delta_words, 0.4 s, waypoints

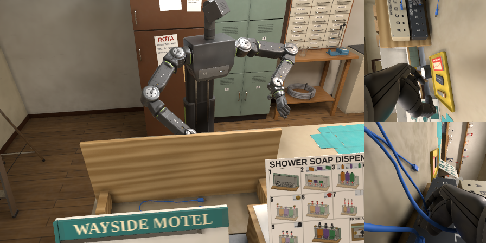R 115 952 1021, 9 70 -71, 100 -4 8, 0, tips 16 32 90, 16 48 92, 5 37 63, -8 34 56, -18 33 50. L 564 831 1305, 62 68 -38, 52 0 85, 16, tips 14 -19 91, 14 -59 92, 5 -36 62, -8 -34 56, -18 -32 50. Base. Camera 1019, -2 54 84, 100 4 0

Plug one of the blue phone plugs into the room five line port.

R left 1 up 1 near 12 tipaway 0 open 1t498502499i500497498m499500500r500500499l501500500 L down 1 near 1 tipaway 0t500500500i500500500m500500500l500500500 B500500500
